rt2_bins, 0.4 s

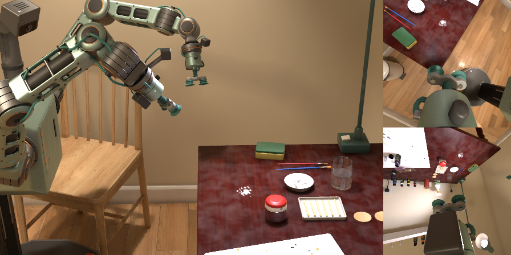R 551 -386 407, 57 26 -78, -51 85 -9, 40. L 607 137 237, 13 -55 -83, -94 -33 7, 40. Camera 639 -1799 1094, -2 88 -46, 100 1 -3

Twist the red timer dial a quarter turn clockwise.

0 166 145 111 68 119 186 0 126 106 116 123 119 145 0
